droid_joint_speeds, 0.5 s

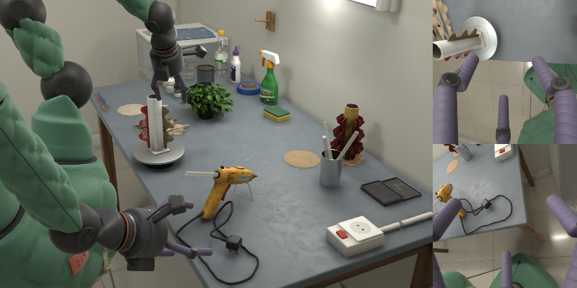R joints 10 3 43 119 104 39 6, 436 -39 1000, 45 75 -48, 86 -51 1, 102. L joints 35 -35 23 136 127 -46 69, 180 442 1075, -6 37 -93, 92 -33 -19, 71. Torso joints 257. Camera 736 -713 1574, -31 83 -46, 94 35 0

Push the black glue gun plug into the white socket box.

[0.00, 0.00, 0.00, 0.00, 0.00, 0.00, 0.00, 0.00, -0.82, 0.36, 0.18, -0.26, 0.02, -0.31, 0.67, 0.30, 0.000]
